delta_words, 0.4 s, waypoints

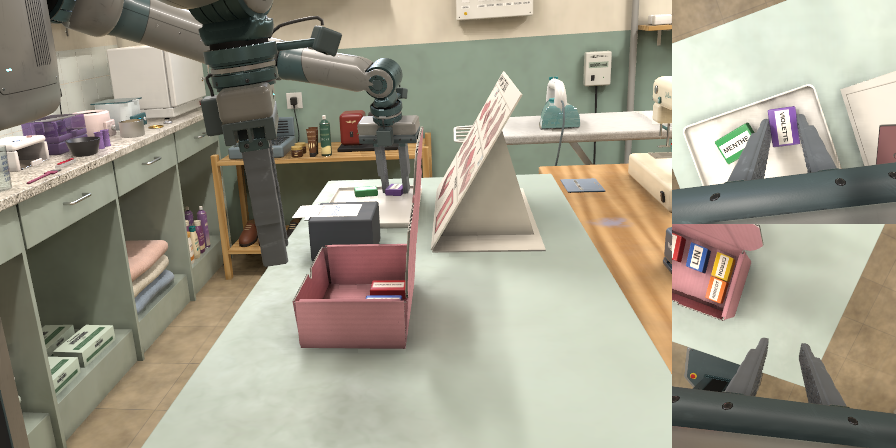R -79 222 678, 7 100 0, 6 0 -100, 45. L 111 385 1540, 8 97 23, 94 0 -34, 37. Base. Camera 406, -2 29 96, 100 7 0

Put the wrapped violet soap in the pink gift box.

R right 0 tipaway 0 L up 54 tipaway 0 close 11 B500500500
